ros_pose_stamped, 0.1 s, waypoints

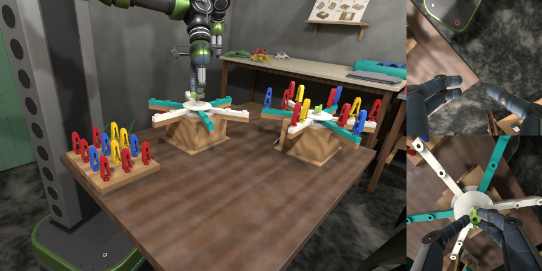R 417 82 146, -3 3 -100, -64 77 4, 10, tips 0 -15 145, 12 12 146, -12 11 146. L 303 441 206, 0 0 -100, -47 88 0, 37, tips 0 28 130, 12 -27 131, -12 -26 131. Base. Camera 770 -590 354, -40 82 -42, 89 46 5
right_pose: {position: {x: 0.4166, y: 0.0816, z: 0.1456}, orientation: {x: 0.338, y: -0.941, z: -0.019, w: 0.010}}
right_gripper: {position: 0.0098}
right_thumb: {thumb_x: 0.0000, thumb_y: -0.0150, thumb_z: 0.1450}
right_index: {index_x: 0.0115, index_y: 0.0124, index_z: 0.1462}
right_middle: {middle_x: -0.0115, middle_y: 0.0112, middle_z: 0.1464}
left_pose: {position: {x: 0.3030, y: 0.4412, z: 0.2056}, orientation: {x: 0.241, y: -0.971, z: 0.000, w: 0.001}}
left_gripper: {position: 0.0374}
left_thumb: {thumb_x: 0.0000, thumb_y: 0.0279, thumb_z: 0.1296}
left_index: {index_x: 0.0115, index_y: -0.0269, index_z: 0.1309}
left_middle: {middle_x: -0.0115, middle_y: -0.0265, middle_z: 0.1309}
base: {forward: 0.0000, left: 0.0000, turn_left: 0.000}

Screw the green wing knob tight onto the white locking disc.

right_pose: {position: {x: 0.4174, y: 0.0815, z: 0.1380}, orientation: {x: 0.340, y: -0.940, z: -0.016, w: 0.007}}
right_gripper: {position: 0.0000}
right_thumb: {thumb_x: 0.0000, thumb_y: -0.0050, thumb_z: 0.1410}
right_index: {index_x: 0.0115, index_y: 0.0060, index_z: 0.1443}
right_middle: {middle_x: -0.0115, middle_y: 0.0008, middle_z: 0.1419}
left_pose: {position: {x: 0.3025, y: 0.4412, z: 0.2049}, orientation: {x: 0.237, y: -0.972, z: 0.000, w: 0.000}}
left_gripper: {position: 0.0377}
left_thumb: {thumb_x: 0.0000, thumb_y: 0.0277, thumb_z: 0.1297}
left_index: {index_x: 0.0115, index_y: -0.0272, index_z: 0.1308}
left_middle: {middle_x: -0.0115, middle_y: -0.0265, middle_z: 0.1308}
base: {forward: 0.0002, left: -0.0001, turn_left: -0.001}
